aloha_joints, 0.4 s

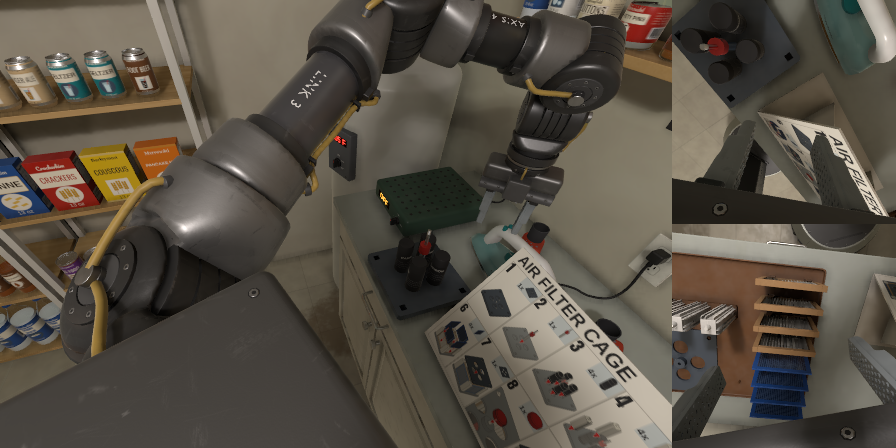R joints 148 62 -127 139 -82 28 161, 342 -391 1237, 0 0 -100, 0 100 0, 110. L joints 117 22 -122 83 -72 27 -7, 596 234 1190, 0 0 -100, 40 -92 0, 50. Torso joints 883. Base. Head 54 43. Camera 99 66 1584, 43 59 -68, 81 -59 0
[2.040, 0.376, -2.128, 1.449, -1.253, 0.479, -0.130, 0.46, 2.584, 1.074, -2.222, 2.434, -1.425, 0.490, 2.814, 1.00, 0.883, 0.000, 0.000, 0.000, 0.944, 0.755]

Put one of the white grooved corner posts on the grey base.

[1.982, 0.087, -2.144, 1.122, -1.259, 0.590, 0.190, 0.46, 2.587, 1.077, -2.221, 2.434, -1.427, 0.492, 2.812, 1.00, 0.883, 0.000, 0.000, 0.000, 0.942, 0.755]
